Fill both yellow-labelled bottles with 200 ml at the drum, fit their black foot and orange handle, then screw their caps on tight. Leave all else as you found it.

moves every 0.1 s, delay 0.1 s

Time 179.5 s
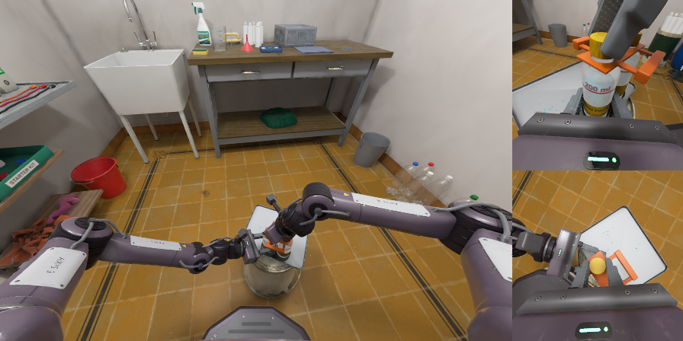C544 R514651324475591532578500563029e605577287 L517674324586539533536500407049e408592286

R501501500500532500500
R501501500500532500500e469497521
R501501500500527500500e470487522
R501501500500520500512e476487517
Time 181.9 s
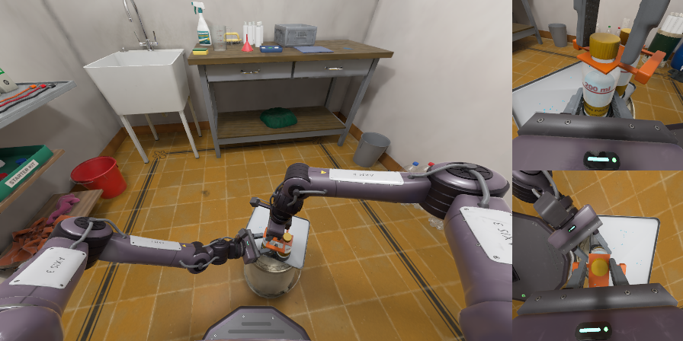C544 R513652322482598503513500599041e594562299 L517674324586539533536500407049e408592286

R502499499500460493500
R502499500501461493500
R502499501503462494500
R502500501504463494500
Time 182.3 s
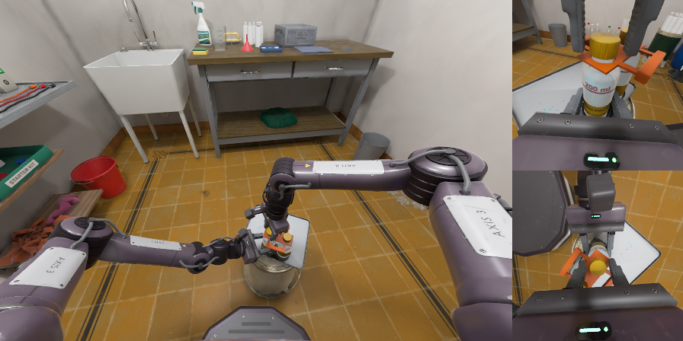C544 R514652323493600496454500589041e585557303 L517674324586539533536500407049e408592286

R501500500503469496500
R501499501503478497482
R501499500502489499500
hold
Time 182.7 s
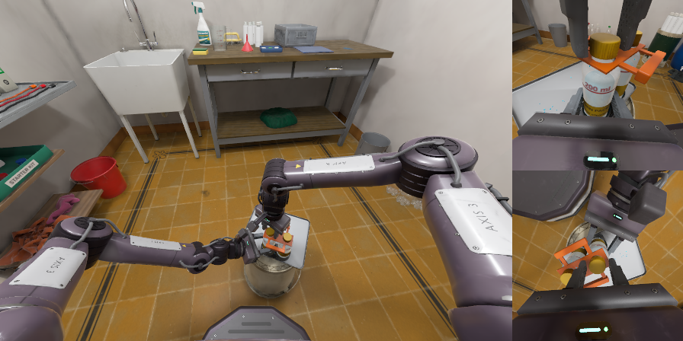C544 R515652323500600500423500563041e579553305 L517674324586539533536500407049e408592286

R500499499500500500500
hold
hold
hold
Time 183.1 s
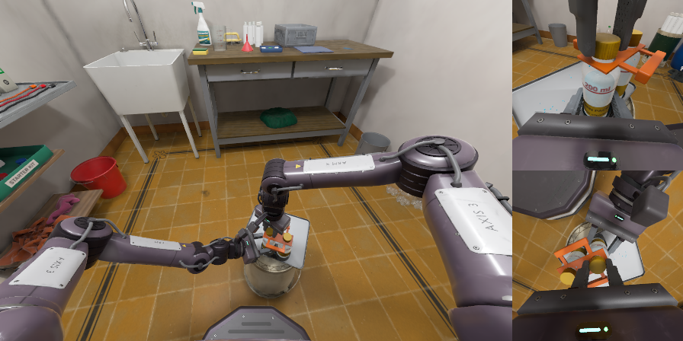C544 R515652323500600500422500563029e579553305 L517674324586539533536500407049e408592286

R500500500500500500492
hold
hold
R501500499500512500500
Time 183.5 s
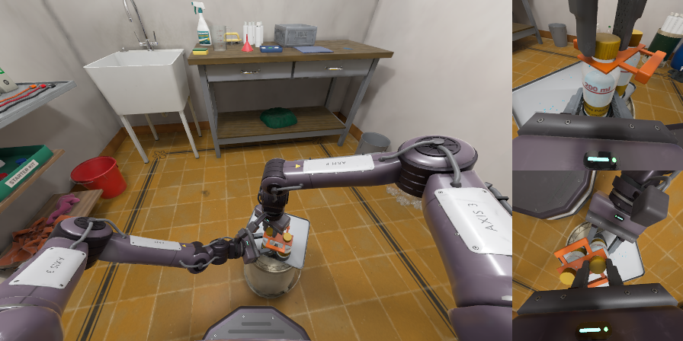C544 R514652323500600500422500563029e579553305 L517674324586539533536500407049e408592286

R501500499500527500500
R500500499500539500500
R500501500500548500500
R500501500500552500500e498501501
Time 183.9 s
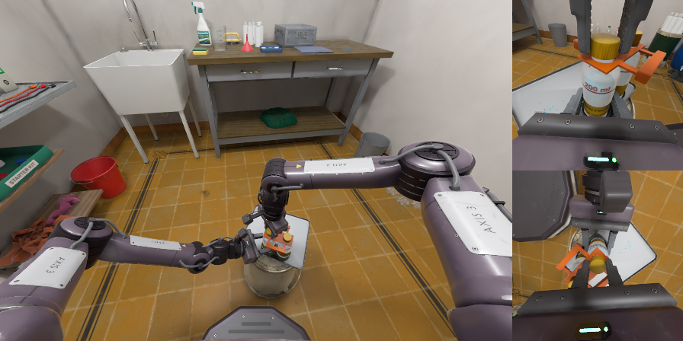C544 R515652323500600500458500591029e580556305 L517674324586539533536500407049e408591286

R500501500500553500500
R500501499500553500500e498501501
R501500499500553500500e499499501
R500501499500553500500e498502501
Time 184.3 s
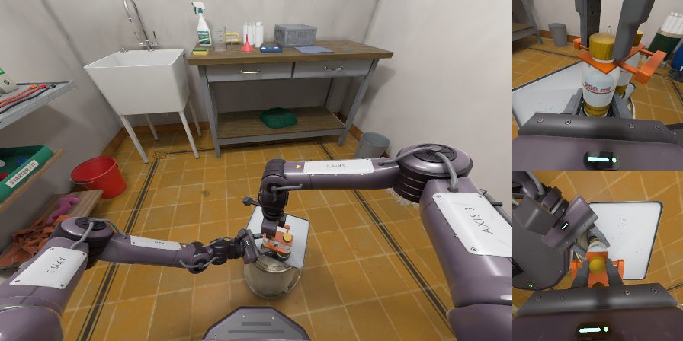C544 R515653323500600500536500593029e580557305 L517675324586539533536500407049e408592286

R500500500500553500500e498500501
R500501500500553500500
R500501500500553500500e498500501
R500500499500553500500
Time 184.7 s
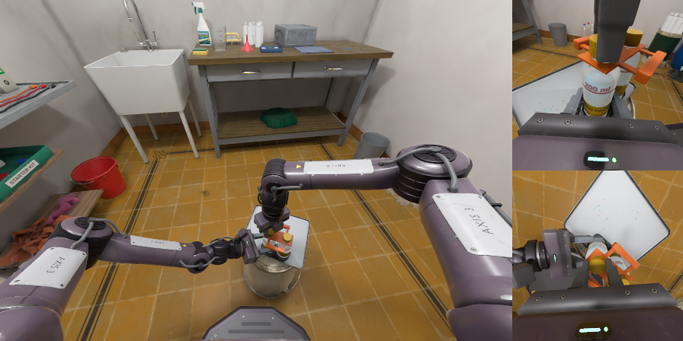C544 R514653323500600500592500538029e580557305 L517675324586539533536500407049e408592286

R500500500500553500500e500502500
R501501500500553500500e498499501
R501500500500553500500e500500500
R500500500500553500500e498501501
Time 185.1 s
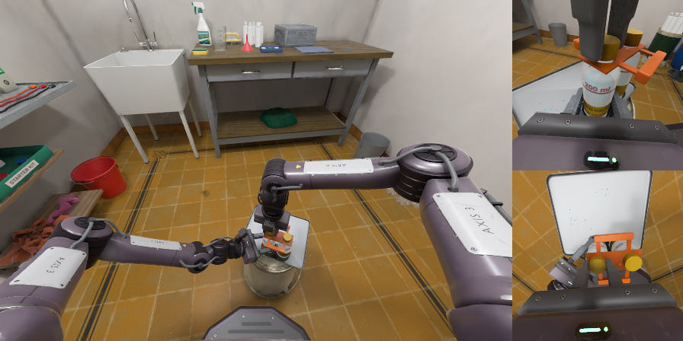C544 R515653323500600499591500459029e580557305 L517675324586539533536500407049e408592286

R500501500500553500500
R500501500501553500500e498501501
R501500499501553500500e498499501
R501500499500552500500e500498500
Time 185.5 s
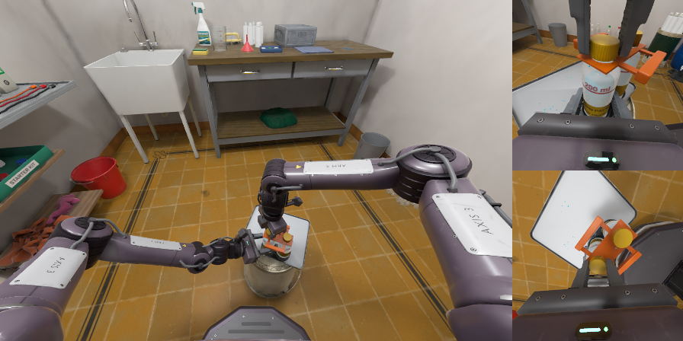C544 R514653323500600500534500406029e580557305 L517675324586539533536500407049e408592286

R501500500500553500500e498500501
R500500500500553500500e498503501
R500500500500553500500e498501501
R500500500500553500500
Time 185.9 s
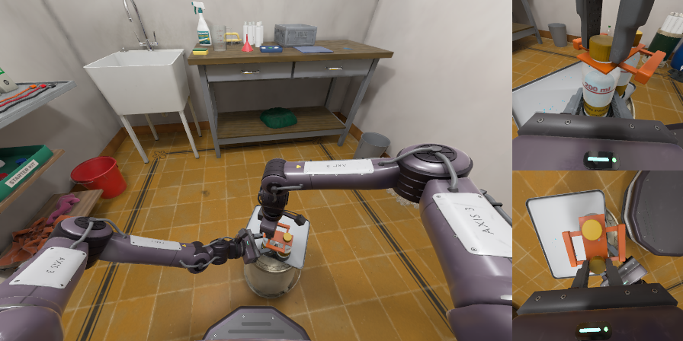C544 R515653323500600500455500411029e580557305 L517674324586539533536500407049e408591286

R500500500500551500500e498499501
R501500499500543500500
R500500499501532500512e498502501
R500500499500518500500
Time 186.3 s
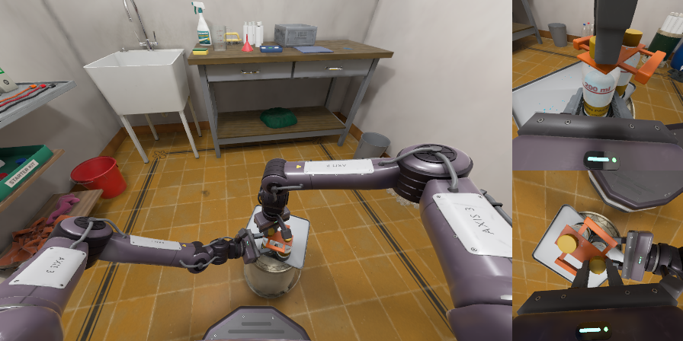C544 R515653323500600500408500461029e580557305 L517674324586539533536500407049e408591286

hold
hold
hold
hold
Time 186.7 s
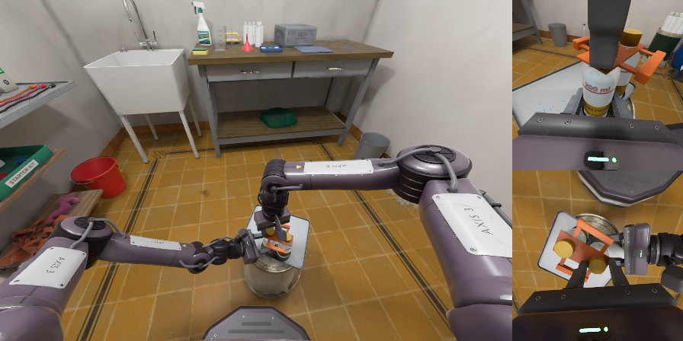C544 R514653323500600499405500470041e580557305 L517674324586539533536500407049e408591286

hold
hold
R501499500501490500500
R501499500501479500500
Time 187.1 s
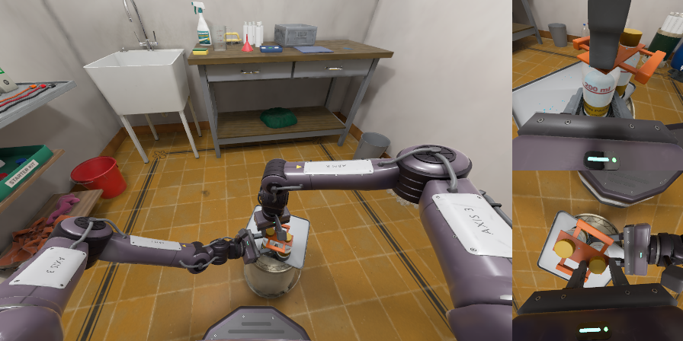C544 R514653323500600500405500468041e580557305 L517674324586539533536500407049e408591286

R500499499500469500500
R500499499500462500500
R500499499500459500500e495487502
R500499499500459500500 Le500501499
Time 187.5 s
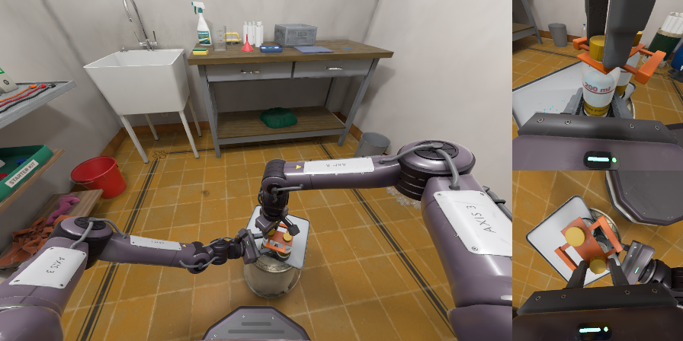C544 R515653323500600500432500426041e580555305 L517675324586539533536500407049e408592286

R500500500500466500500
R500500499500475500482
R501499499500486500500
R501499499
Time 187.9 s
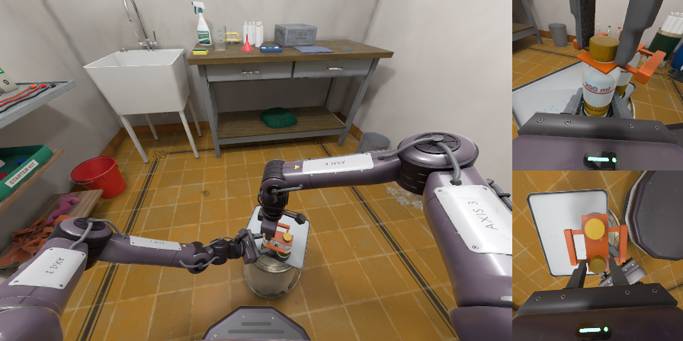C544 R515653323500600500473500404041e578551305 L517674324586539533536500407049e408592285

hold
hold
hold
R500499500500500500491
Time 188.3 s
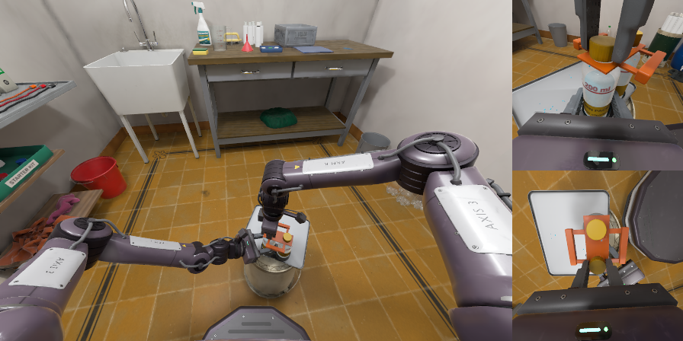C544 R515653323500600500474500403030e578551305 L517674324586539533536500407049e408592285

hold
hold
R500500499501513500500e500502500
R500500499501525500500
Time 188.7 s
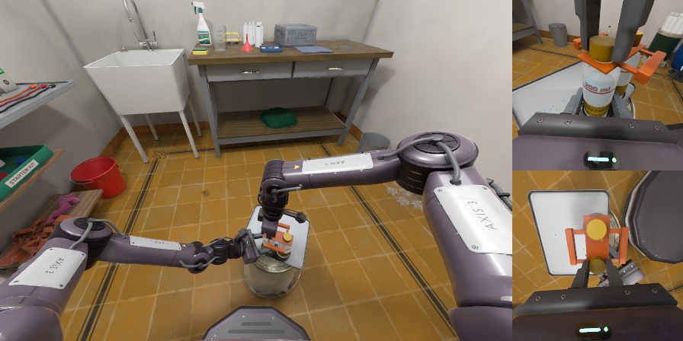C544 R515653323500600499471500404030e578551305 L517674324586539533536500407049e408592285

R500500500500528500500
R500500500500528500500
R500500500500525500500
R500500500500520500500e500503501
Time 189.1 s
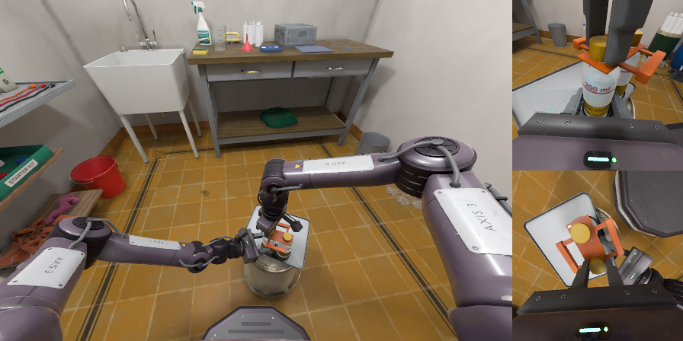C544 R514652323500600499436500423030e579553305 L517674324586539532535500406049e408591286

R500500500501515500500
R501500500501510500500
R501500500500507500500
R501500500500507500500
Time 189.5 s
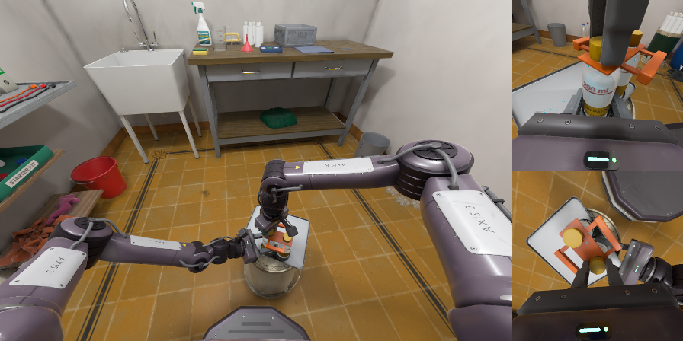C544 R514653323500600500423500437030e580555305 L517675324586539532535500406049e408592286

R500499499500498500500 L500499499500500500500
hold
hold
hold
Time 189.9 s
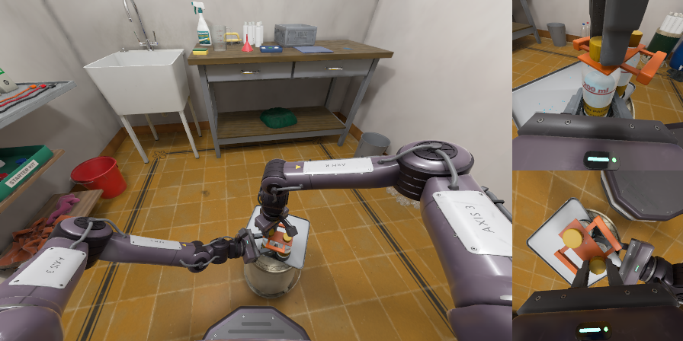C544 R514653323500600499422499437030e580555305 L517674324586539532535500406048e408592286

hold
R500499500500499500512 L500499500500501500509
hold
hold
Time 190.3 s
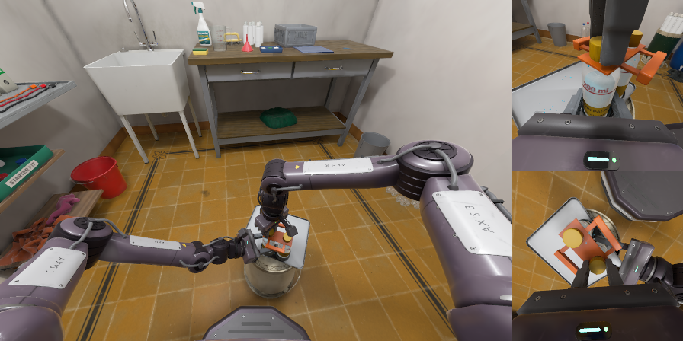C544 R514653323500600499422499437030e580555305 L517674324586539532535500406048e408592286

hold
hold
R501500499
hold
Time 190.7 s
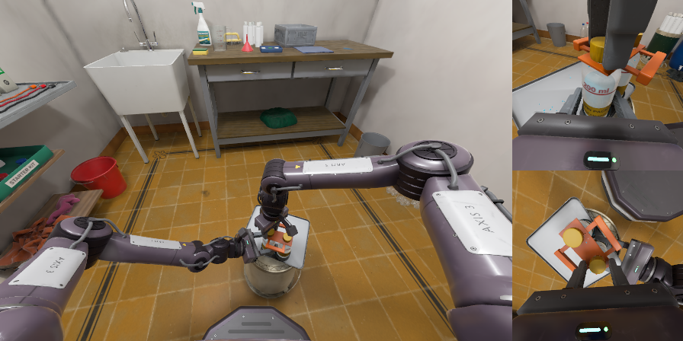C544 R514653323500600499423499436042e579555305 L517674324586539532535500406057e408591286

hold
hold
hold
hold
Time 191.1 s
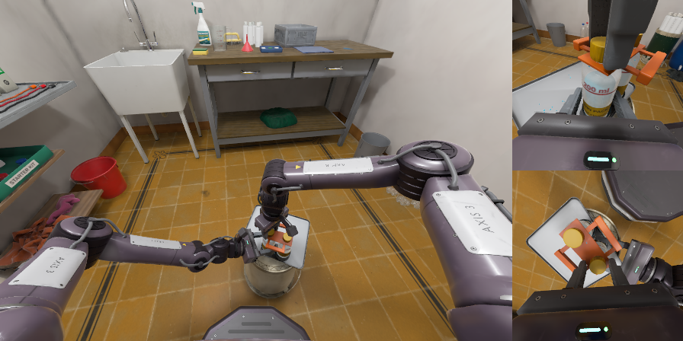C544 R515653323500600499423500436042e580555305 L517674324586539532534500406057e408591286

L501500499
hold
hold
R500491499 L496499498
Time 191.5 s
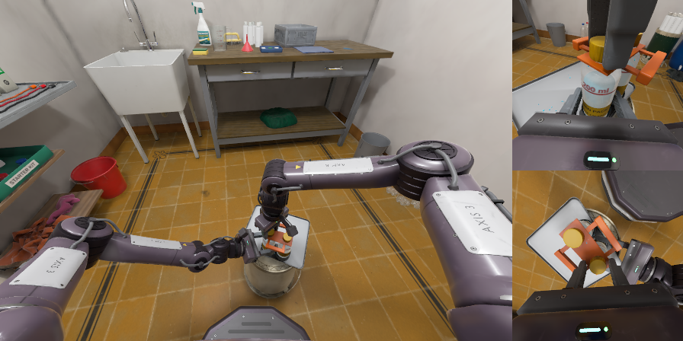C544 R515653323500600499423499436042e580555305 L517675324586539532534500406057e408592286

R501482499e502484499 L491498497
R507474499e505474497 L484497494
R514469499e510469494 L478496491
R521469499e517469490 L472492490
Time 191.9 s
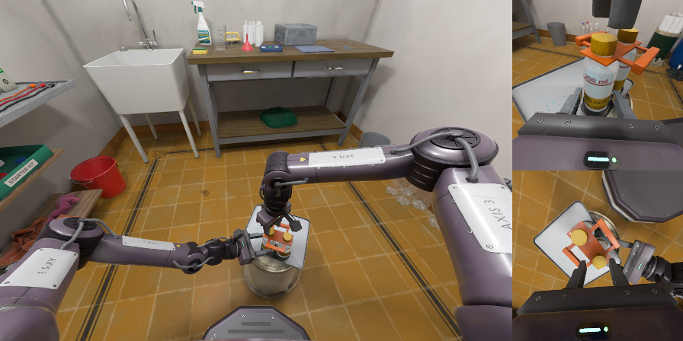C544 R517645323500600499423500436042e581549304 L512674322586539532535500406057e405590284

R525474499e521478487 L469490488e472491481
R521480499e518487489 L474490490e475493481
R515486499 L482492492
R508493500 L491495497
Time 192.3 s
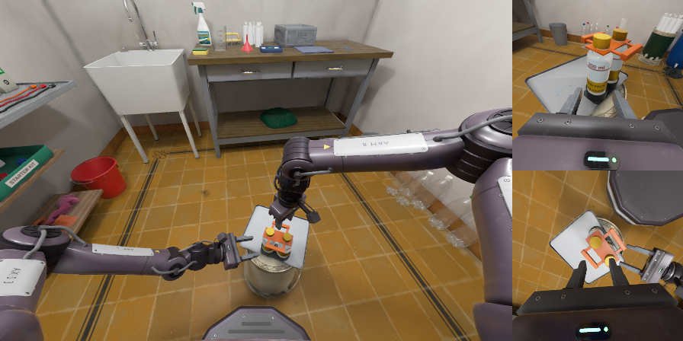C544 R526634323500600500423500436042e589538300 L500670318586539532535500406057e394586278

hold
hold
R500499499
hold
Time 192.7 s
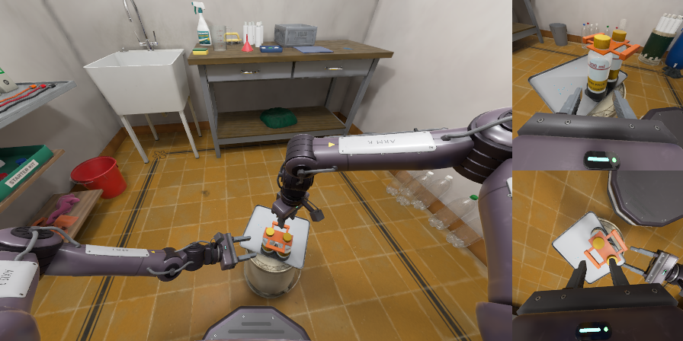C544 R527633323500600499423499436042e591537298 L499669317586539532534500406057e393584276

hold
hold
hold
hold
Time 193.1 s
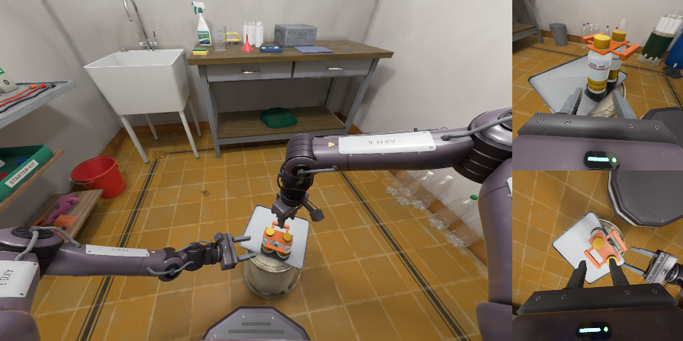C544 R527633323500600499423500436042e591537298 L499669317586539532534500406057e393584276

hold
hold
hold
hold
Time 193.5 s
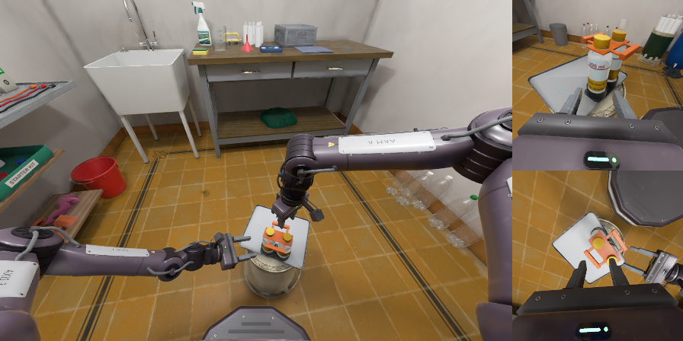C544 R527633323500600499423500436042e591537298 L499669317586539532534500406057e393584276

hold
hold
hold
hold
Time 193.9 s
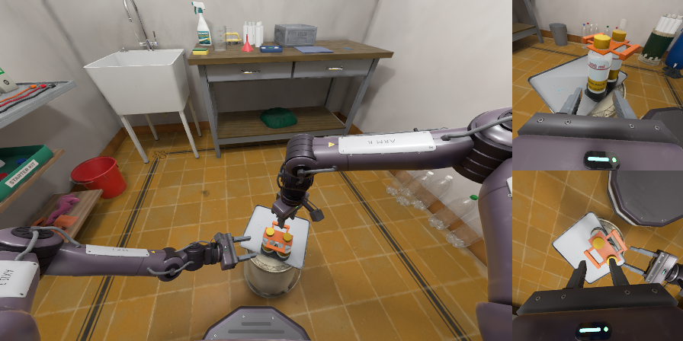C544 R527633323500600499423500436042e591537298 L499669317586539532534500406057e393584276

hold
hold
hold
hold
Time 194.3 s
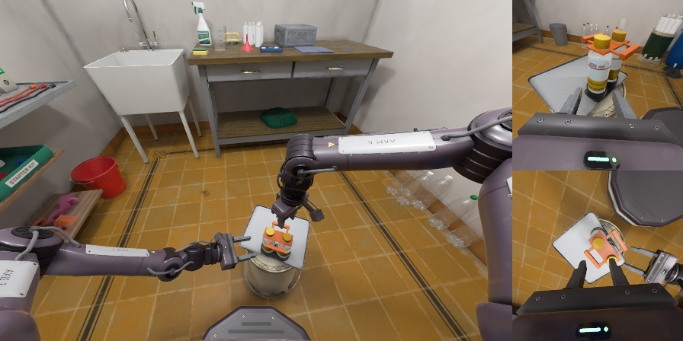C544 R527633323500600499423500436042e591537298 L499669317586539532534500406057e393584276

done
